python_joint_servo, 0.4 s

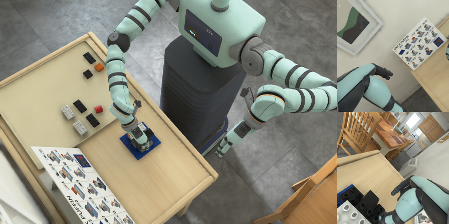R joints 75 13 -61 59 106 -69 -17, 508 116 955, -1 0 -100, 6 100 0, 29, tips 12 11 104, 12 68 105, 5 36 62. L joints 21 112 14 108 132 -93 56, 398 395 1289, 0 0 -100, -100 0 0, 81, tips 13 10 103, 18 -89 104, 3 -90 105. Torso joints 309. Base. Camera 876 514 2324, -36 -28 -89, -72 69 7
right.servo_j([1.300, 0.219, -1.064, 1.031, 1.856, -1.199, -0.288])
right.gripper.move(0.029)
right.move_thumb(0.012, 0.011, 0.104)
right.move_index(0.012, 0.068, 0.105)
right.move_middle(0.005, 0.036, 0.062)
left.servo_j([0.363, 1.947, 0.246, 1.886, 2.305, -1.625, 0.983])
left.gripper.move(0.081)
left.move_thumb(0.013, 0.010, 0.103)
left.move_index(0.018, -0.089, 0.104)
left.move_middle(0.003, -0.090, 0.105)
torso.move(0.309)
base.move(0.000, 0.000, 0.000)

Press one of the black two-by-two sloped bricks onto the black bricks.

right.servo_j([1.285, 0.201, -1.062, 0.995, 1.851, -1.188, -0.323])
right.gripper.move(0.028)
right.move_thumb(0.013, 0.012, 0.105)
left.servo_j([0.350, 1.968, 0.237, 1.878, 2.307, -1.593, 0.961])
